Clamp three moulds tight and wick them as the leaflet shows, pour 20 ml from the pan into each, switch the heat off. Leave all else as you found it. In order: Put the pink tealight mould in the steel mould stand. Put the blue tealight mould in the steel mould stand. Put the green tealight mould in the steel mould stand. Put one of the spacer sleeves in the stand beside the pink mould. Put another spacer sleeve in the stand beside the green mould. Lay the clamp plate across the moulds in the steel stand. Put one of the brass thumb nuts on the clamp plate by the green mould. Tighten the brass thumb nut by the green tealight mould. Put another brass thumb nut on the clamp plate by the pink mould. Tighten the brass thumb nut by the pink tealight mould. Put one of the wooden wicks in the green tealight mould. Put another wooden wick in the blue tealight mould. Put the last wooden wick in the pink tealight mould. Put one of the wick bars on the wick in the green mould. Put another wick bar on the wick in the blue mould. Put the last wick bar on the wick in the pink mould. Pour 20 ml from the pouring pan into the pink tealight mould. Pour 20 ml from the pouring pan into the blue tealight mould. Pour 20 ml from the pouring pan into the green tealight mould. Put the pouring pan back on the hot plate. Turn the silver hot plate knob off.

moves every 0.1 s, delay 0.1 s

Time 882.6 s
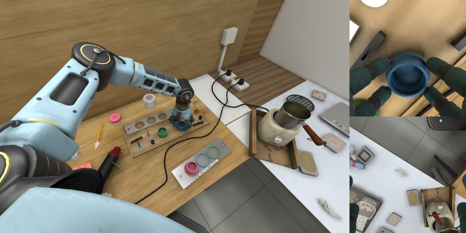C551 R617538240500600500410500544112t519434631i519566631m481566631r481434631e589507173 L510647360500600500590500456036t519526631i519474631m481474631r481526631e450551335 E526551

Lt500496500i500504500r500496500
Lt500496500i500504500m500504500r500496500
Lt500496500i500504500m500504500r500496500
Lt500499500i500501500m500501500r500499500
Lt500497499i500506498m500506498r500494498
L499500500t500494498i500511497m500511497r500489497
Lt500492497i500513496m500513496r500487496
hold
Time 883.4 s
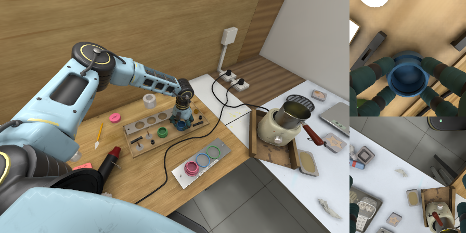C551 R617538240500600500410500544112t519434631i519566631m481566631r481434631e589507173 L510647360500600500590500456026t519521631i519479631m481480631r481521631e450551335 E526551

hold
L499497499
L499494499
L499485499
L500476498
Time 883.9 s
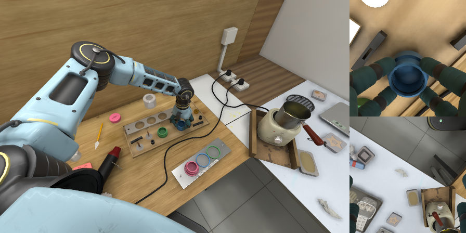C551 R617538240500600500410500544112t519434631i519566631m481566631r481434631e589507173 L510645360500600500590500456024t519520630i519480630m481481630r481520630e450551335 E526551

L503466491
L508460483
L514459469500500500500e500475498
L520462457e506474497
L526472446
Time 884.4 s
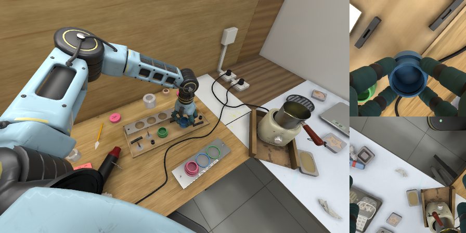C551 R617538240500600500410500544112t519434631i519566631m481566631r481434631e589507173 L514631354500600501590500456023t519520630i519480630m481481630r481520630e447543335 E526551

L529483439
L531497435
L531509435
L528521442
L523528451
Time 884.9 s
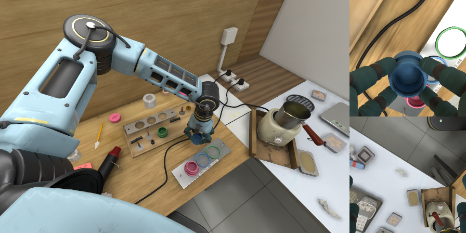C551 R617538240500600500410500544112t519434631i519566631m481566631r481434631e589507173 L527627328500600501590501456023t519520630i519480630m481481630r481520630e457537334 E526551

L516530465
L509529477
L504523488
L501516495
L500509498
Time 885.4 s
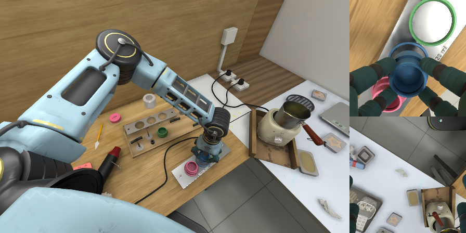C551 R617538240500600500410500544112t519434631i519566631m481566631r481434631e589507173 L532639316500600500590500456023t519520630i519480630m481481630r481520630e469543332 E526551

hold
hold
hold
L498501500
L498503500
L498506500
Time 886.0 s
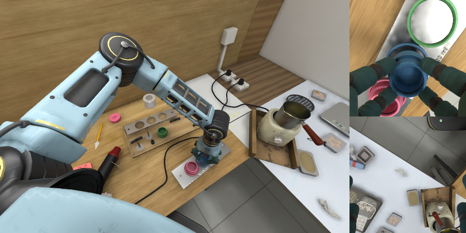C551 R617538240500600500410500544112t519434631i519566631m481566631r481434631e589507173 L532641316500600500590500456023t519520630i519480630m481481630r481520630e469545332 E526551

L498508500
L498509500e504502499
L499509500
L499507500
L499506500
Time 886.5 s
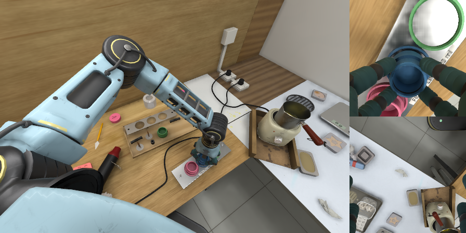C551 R617539240500600500410500544112t519434631i519566631m481566631r481434631e589507173 L532644316500600500590500456023t519520630i519480630m481481630r481520630e471546332 E526551

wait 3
Lt500496500i500507498m500507498r500492498
Lt500499500i500502499m500502499r500497499
Lt500501500i500499500m500499500r500501500
Lt500503499i500497500m500497500r500503500
Lt500505500i500495500m500495500r500505500
Lt500508500i500492500m500491500r500508500
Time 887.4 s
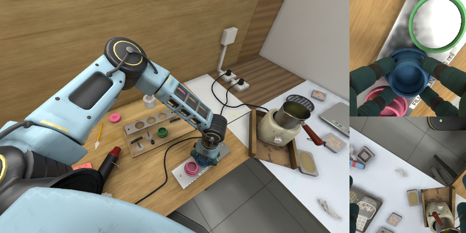C551 R617539240500600500410500544112t519434631i519566631m481566631r481434631e589507173 L532646316500600500590500456027t519522630i519479630m481479630r481522630e471547332 E526551

L499500499t500507501i500493501
Lt500504501i500496501m500495501
Lr500501501
L499498500
L498494500
